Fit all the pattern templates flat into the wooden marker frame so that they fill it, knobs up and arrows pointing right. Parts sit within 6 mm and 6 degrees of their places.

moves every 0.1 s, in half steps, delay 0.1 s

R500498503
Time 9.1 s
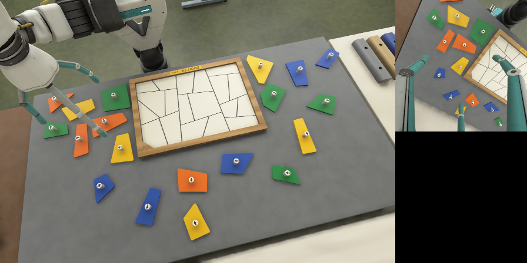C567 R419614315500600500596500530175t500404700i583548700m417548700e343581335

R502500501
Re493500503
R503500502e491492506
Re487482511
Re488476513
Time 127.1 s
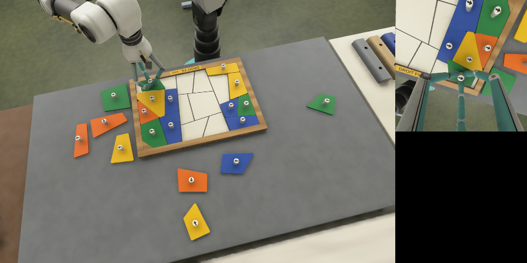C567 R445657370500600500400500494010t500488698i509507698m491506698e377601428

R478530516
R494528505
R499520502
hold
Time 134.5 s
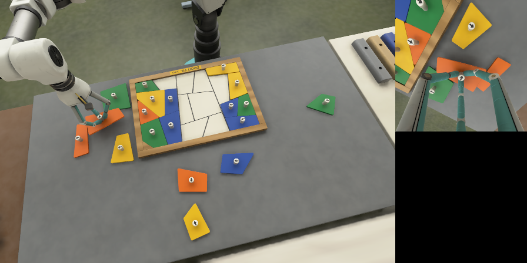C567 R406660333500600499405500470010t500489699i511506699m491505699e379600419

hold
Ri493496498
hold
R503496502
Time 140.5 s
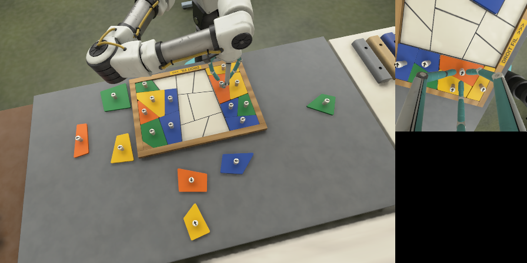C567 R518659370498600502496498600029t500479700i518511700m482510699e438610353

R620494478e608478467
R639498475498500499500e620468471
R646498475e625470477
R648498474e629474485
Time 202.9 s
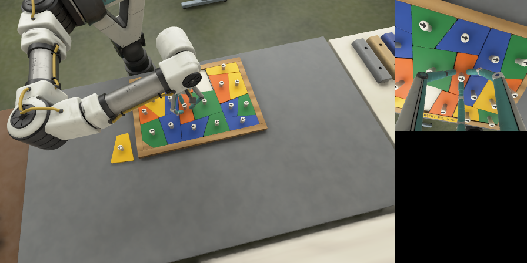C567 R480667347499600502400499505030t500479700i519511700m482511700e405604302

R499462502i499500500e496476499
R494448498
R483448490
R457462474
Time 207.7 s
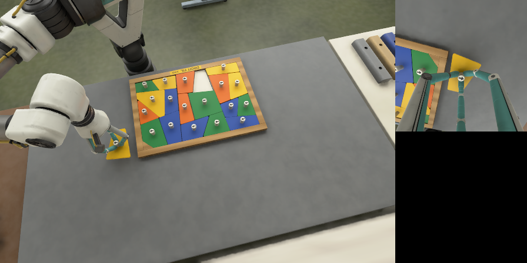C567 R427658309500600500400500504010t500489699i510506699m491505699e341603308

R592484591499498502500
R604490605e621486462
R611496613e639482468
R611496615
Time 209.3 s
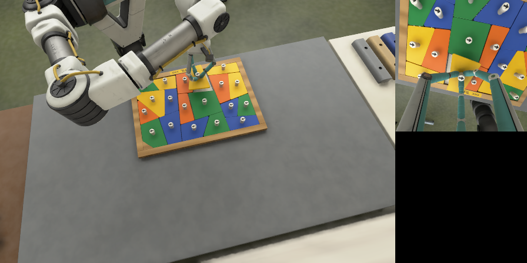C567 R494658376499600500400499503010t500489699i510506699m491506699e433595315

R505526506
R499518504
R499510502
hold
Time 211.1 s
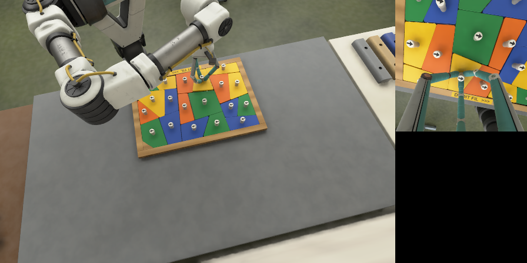C567 R496666377501600497400501506010t500489699i510506698m491505699e434598316

R500502503t500501500i498499500m502499500
Rt500499500i501500500m499500500
Rt500499500i501501500m499501500
R500500503t500498500i501501500m498501500
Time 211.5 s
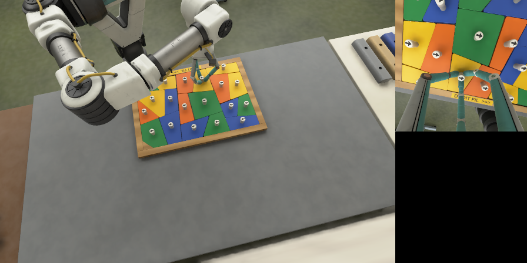C567 R496667377501600497400501506013t500487699i512507699m490506699e434599316

Rt500497500i502501500m498501500
Rt500494500i505503500m494503500
Rt500494500i506503500m494503500
Ri504502500
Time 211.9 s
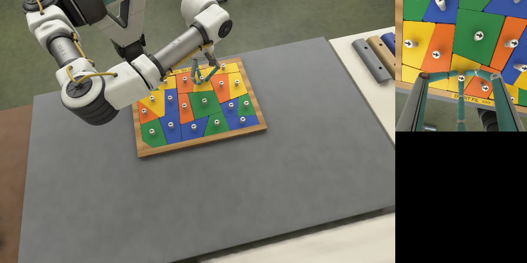C567 R496667377501600497400501506024t500482699i516509699m485509699e434599316

Rt500498500m497502500
R500496503m497502500
R499492502504500501500
R500480500506500502500m499500500
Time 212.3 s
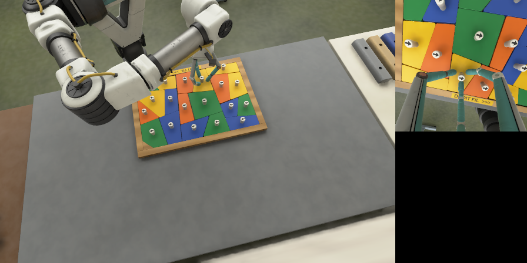C567 R496666377501600498400501506029t500480699i518510699m481511699e434599316

R500462500
R500442503t500497500i503502500m498501500
R493424507
R480416508t500496500i504502500m497502500
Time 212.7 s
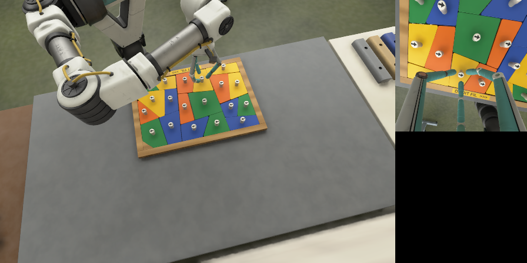C567 R496658377500600500400500506033t500477699i520511699m480511699e433595316

R456412510t500492500i507504500m493504500
R437414511t500496500i504502500m497502500
R425418515t500492500i507504500m494504500e455442487
R426430513t500497500i503502500m497502500e448430490
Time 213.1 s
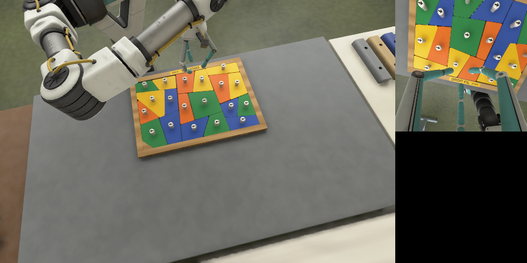C567 R487644379501600500400501506046t500471699i526515699m475515699e428587314

R443448511t500492500i507504500m493504500e457442494
R464468509t500489500i510506500m490506500
R484484505t500485500i513507500m487507500
hold
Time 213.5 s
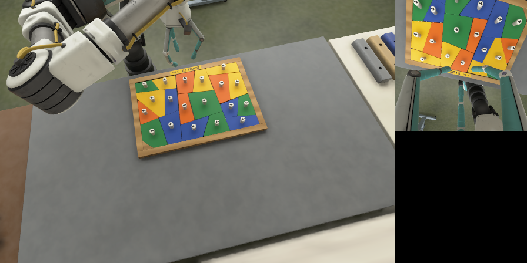C567 R479637380500600500400500506072t500457699i537521699m464521699e423579313

Rt500495500
hold
hold
hold
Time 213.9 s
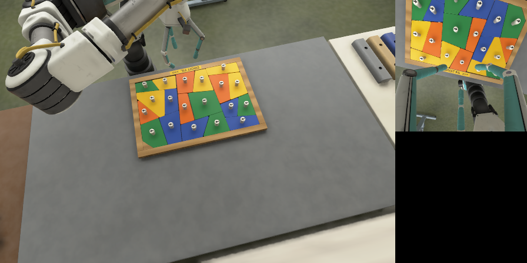C567 R479637380500600500400500506082t500452699i541523699m459523699e423579313

hold
hold
hold
hold
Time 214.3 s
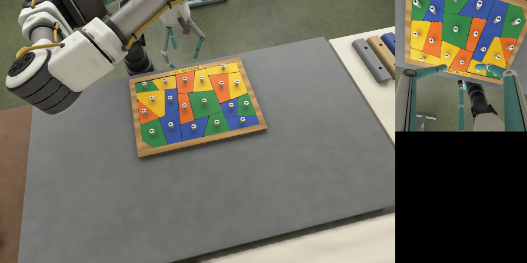C567 R479637380500600500400500506082t500452699i541523699m459523699e423579313

hold
hold
hold
hold
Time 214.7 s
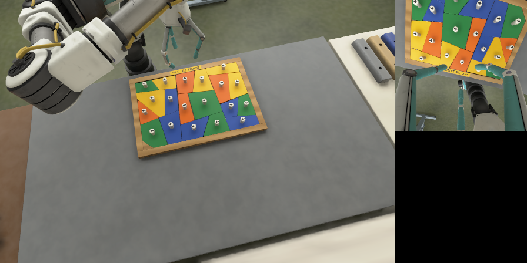C567 R479637380500600500400500506082t500452699i541523699m459523699e423579313

done
